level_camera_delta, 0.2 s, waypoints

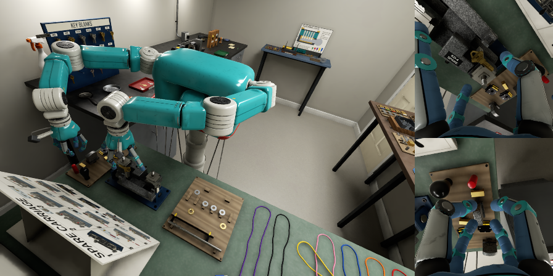R -437 557 518, 1 100 0, -19 0 98, 30, tips 0 -22 123, 22 0 123, 0 22 123, -22 0 123. L -229 516 457, -5 100 0, -43 -2 -90, 61, tips 0 38 129, 86 0 116, 0 -36 129, -87 0 115. Base. Camera 661, 9 64 76, 99 -14 0

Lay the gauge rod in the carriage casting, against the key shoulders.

R500500500500500500501t500500500i500500500m500500500r500500500 L500500500500500500565t500533495i488500506m500463494r515500508 B500500500
